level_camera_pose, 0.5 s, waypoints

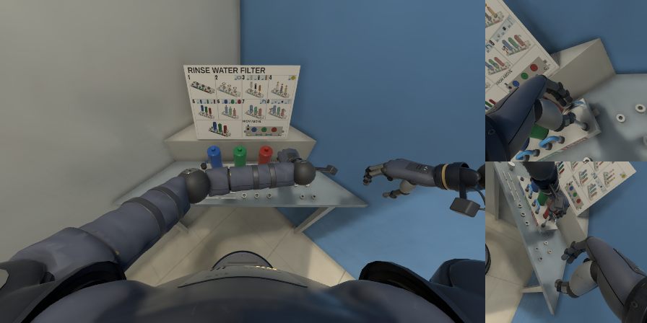R 417 456 220, 0 100 0, -61 0 79, 41, tips 15 19 124, 23 74 125, 6 75 125, -10 40 66, -21 39 60. L 192 574 380, 1 98 18, -2 18 -98, 21, tips 15 -29 125, 24 -65 125, 6 -65 126, -10 -41 59, -22 -41 53. Base. Head 0 55. Camera 737, 0 82 57, 100 0 0
R604614305500600500439500579041t500500500i500500500m500500500r500500500l500500500 L548643345501598518498518402021t500500500i500500500m500500500r500500500l500500500 B500500500 E500500

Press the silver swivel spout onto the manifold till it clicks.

R604614305500600501438500579041t499500500m500501500r500501498 L547641345501598519498519402022t500501500i500499500m500499500r500501507l500501505
